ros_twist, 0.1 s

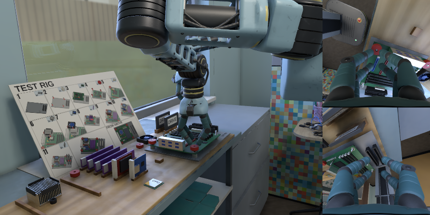R 490 -141 133, -35 14 -93, -38 -92 0, 23, tips 19 -20 131, 19 19 131, -19 19 131, -19 -19 131. L 352 103 70, 2 -7 -100, 94 34 0, 11, tips 18 14 131, 19 -13 131, -19 -14 131, -19 13 131. Base. Camera -4 783 342, 56 -80 -22, -82 -56 -5

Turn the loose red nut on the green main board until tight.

right_twist: {linear: {x: 0.000, y: 0.000, z: 0.000}, angular: {x: 0.00, y: 0.00, z: 0.00}}
right_gripper: {position: 0.023}
right_thumb: {thumb_x: 0.000, thumb_y: 0.000, thumb_z: 0.000}
right_index: {index_x: 0.000, index_y: 0.000, index_z: 0.000}
right_middle: {middle_x: 0.000, middle_y: 0.000, middle_z: 0.000}
right_ring: {ring_x: 0.000, ring_y: 0.000, ring_z: 0.000}
left_twist: {linear: {x: 0.004, y: 0.001, z: -0.023}, angular: {x: 0.00, y: 0.00, z: 0.00}}
left_gripper: {position: 0.011}
left_thumb: {thumb_x: 0.000, thumb_y: 0.000, thumb_z: 0.000}
left_index: {index_x: 0.000, index_y: 0.000, index_z: 0.000}
left_middle: {middle_x: 0.000, middle_y: 0.000, middle_z: 0.000}
left_ring: {ring_x: 0.000, ring_y: 0.000, ring_z: 0.000}
cmd_vel: {linear: {x: 0.000, y: 0.000}, angular: {z: 0.00}}
